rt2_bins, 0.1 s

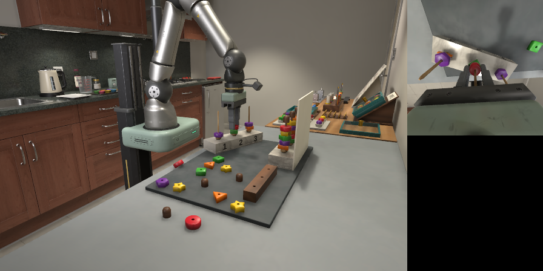R 414 -49 86, 1 0 -100, -3 -100 0, 26. Base. Camera 761 -892 314, -47 84 -28, 87 49 -2

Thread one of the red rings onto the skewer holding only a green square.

0 128 128 128 128 128 128 157 128 128 128
